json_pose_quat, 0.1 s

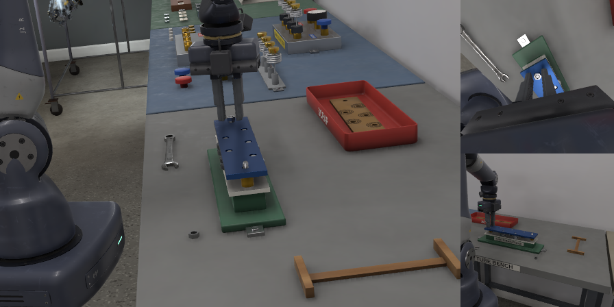R 374 171 89, 1 1 -100, 100 2 1, 19. Base. Camera 620 -1034 454, -19 92 -34, 98 17 -9
{"arm": {"position": [0.374, 0.171, 0.089], "rotation": [0.000, -0.699, -0.715, -0.004], "gripper": 0.019}, "base": [0.000, 0.000, 0.000]}

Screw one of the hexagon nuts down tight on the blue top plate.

{"arm": {"position": [0.374, 0.171, 0.090], "rotation": [0.001, -0.513, -0.858, -0.004]}}
